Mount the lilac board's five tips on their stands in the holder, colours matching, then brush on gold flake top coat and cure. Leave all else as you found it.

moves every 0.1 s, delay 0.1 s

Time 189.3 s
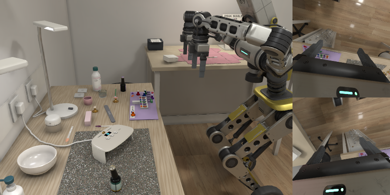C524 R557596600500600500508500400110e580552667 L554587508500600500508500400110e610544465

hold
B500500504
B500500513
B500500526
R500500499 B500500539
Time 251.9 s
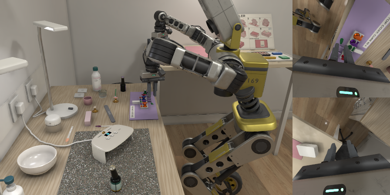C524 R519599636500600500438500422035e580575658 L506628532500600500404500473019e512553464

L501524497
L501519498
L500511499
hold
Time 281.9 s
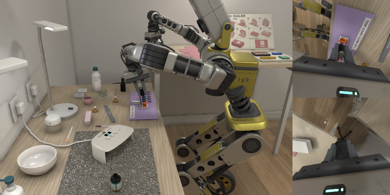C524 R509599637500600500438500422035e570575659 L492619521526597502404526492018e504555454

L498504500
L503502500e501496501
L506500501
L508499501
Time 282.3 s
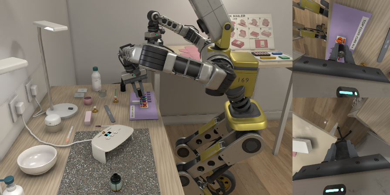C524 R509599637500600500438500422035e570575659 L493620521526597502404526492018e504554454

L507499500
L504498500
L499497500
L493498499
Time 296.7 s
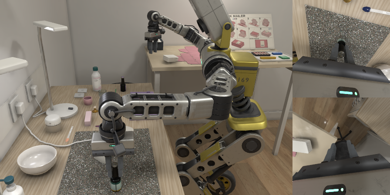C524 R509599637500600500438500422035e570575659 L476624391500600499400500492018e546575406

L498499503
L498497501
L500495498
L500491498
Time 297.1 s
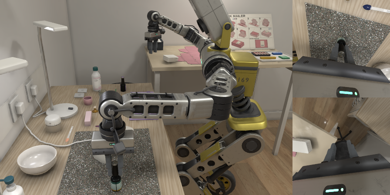C524 R509599637500600500438500422035e570575659 L476623391500600500400500492018e546574406

L500488499
L500484500
L500480500
L500480500
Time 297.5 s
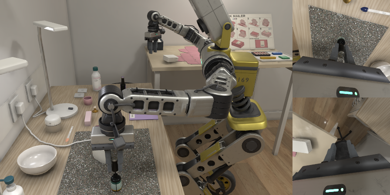C524 R509599637500600500438500422035e570575659 L476616391500600500400500492018e545573407

L500484500
L500489500
L500494500
L500497500
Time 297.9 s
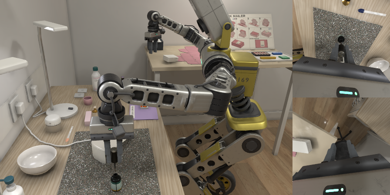C524 R509599637500600500438500422035e570575659 L476611391500600500400500492018e544571407

hold
hold
hold
hold
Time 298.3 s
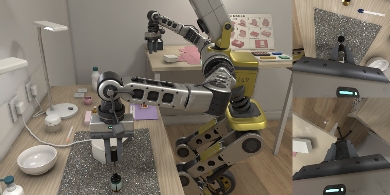C524 R509599637500600500438500422035e570575659 L476611391500600500400500492018e544571407

hold
hold
L500496503
L501492508
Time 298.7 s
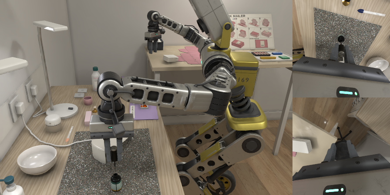C524 R509599637500600500438500422035e570575659 L476610391500600500400500492018e544571407

L502492522500500499500
L504496537501500498500
L504499551501500497500
L506500559501500496500
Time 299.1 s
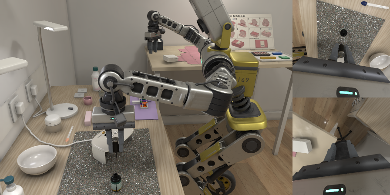C524 R509599637500600500438500422035e570575659 L477608403502600500400502492018e545572407

L506500563501500496500
L506500564501500496500
L506501564501500496500e487488507
L506500565501500496500e485484509
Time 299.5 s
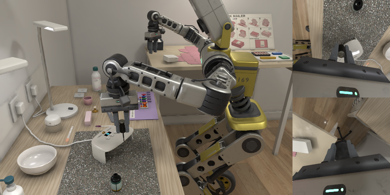C524 R509599637500600500438500422035e570575659 L480608430507600499401507492018e542569409

L506499565502500496500e481483512
L506500564502500496500e476482516
L505501564501500497500e474480520
L505500565501500497500
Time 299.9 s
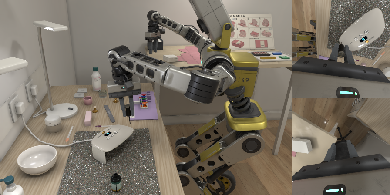C524 R509599637500600500438500422035e570575659 L483608460513599500401513492018e532561416

L506500565501500496500
L505500565502500496500
L505500565502500497500e470482537
L506500565501500497500e471483541
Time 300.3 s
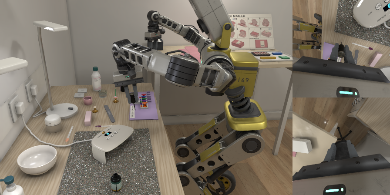C524 R509599637500600500438500422035e570575659 L486608488518598501402518493018e519554430

L506500565501499496500e472487544
L505501564501499496500e473491547
L505501563501500497500e477493549
L505504560502500497500e481497548
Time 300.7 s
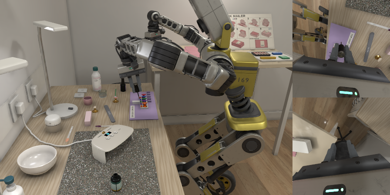C524 R509599637500600500438500422035e570575659 L489608512523597501403523492018e508549450

L504513546
L502521529501500499500
L500521514
L499517504
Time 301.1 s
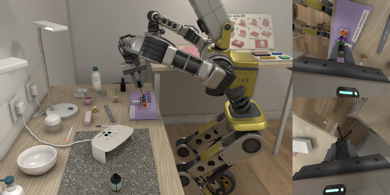C524 R509599637500600500438500422035e570576659 L491614529526597501404526492018e503552462

L500509500
hold
hold
hold
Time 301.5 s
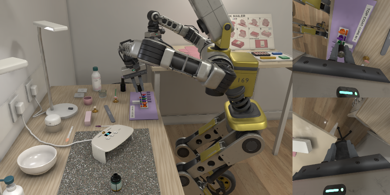C524 R509599637500600500438500422035e570576659 L491617529525597502404525492018e503553462

hold
hold
hold
L499502498
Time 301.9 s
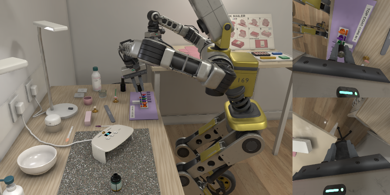C524 R509599637500600500438500422035e570576659 L491617529525597502404525492018e503553462

L499504497
L500505496500500499500
L501505496
L501505497
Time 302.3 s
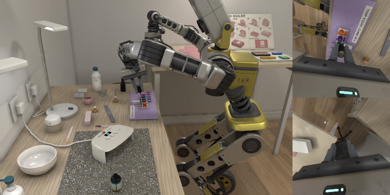C524 R509599637500600500438500422035e570576659 L491619528526596502404526492018e502554461

L501505499
L503503500
L506501501
L508500501e502495500
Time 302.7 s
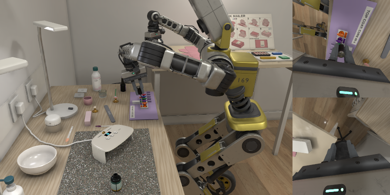C524 R509599637500600500438500422035e570576659 L492620528525597502404526492018e502554460

L508500501
L505499501
L500497500
L494498499
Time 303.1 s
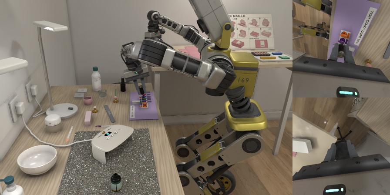C524 R509599637500600500438500422035e570576659 L494620528526597502404526492018e503553460

L490501499
L492503499
L498504500
L503502501
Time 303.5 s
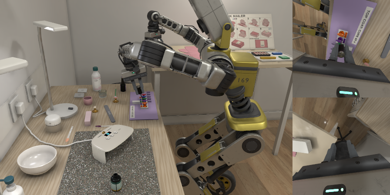C524 R509599637500600500438500422035e570576659 L491620527526596502404526492018e502554461

L506500501
L508500501
L508500500
L506499500
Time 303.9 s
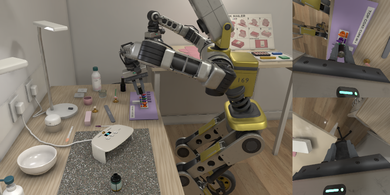C524 R509599637500600500438500422035e570576659 L493620528526597502404526492018e503553460

L500497500
L493498500
L490501499
L493503499
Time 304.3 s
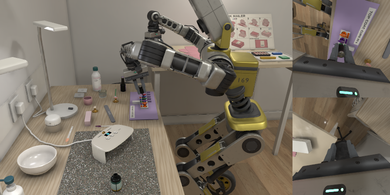C524 R509599637500600500438500422035e570576659 L492619528526596502404526492018e502554460

L498503500
L503502501
L506500500
L508500500
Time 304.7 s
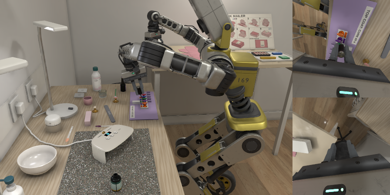C524 R509599637500600500438500422035e570575659 L492620528526597502404526492018e502554460

L508500501
L506501501
hold
hold
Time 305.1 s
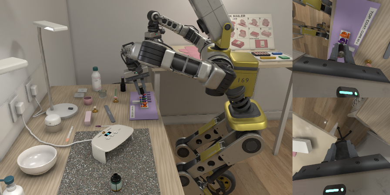C524 R509599637500600500438500422035e570576659 L494620528526597502404526492018e503554460

L502499500500500503500e503493500
L504497500500500507500
L506497501499500511500
L507499501499500515500
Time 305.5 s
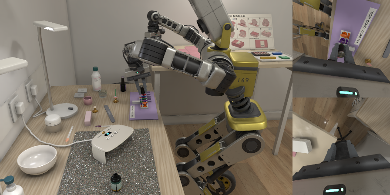C524 R509599637500600500438500422035e570575659 L495619528519598502402519492018e505550459

L508500501498500517500
L508500501498500517500
L508500501499500516500e511479507
L507500500499500516500
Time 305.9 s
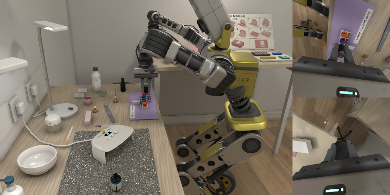C524 R509599637500600500438500422035e570575659 L499619528494600499400494492018e509542460

L506500501499500514500
L505501501499500511500
L503503500499500506500
L500504500
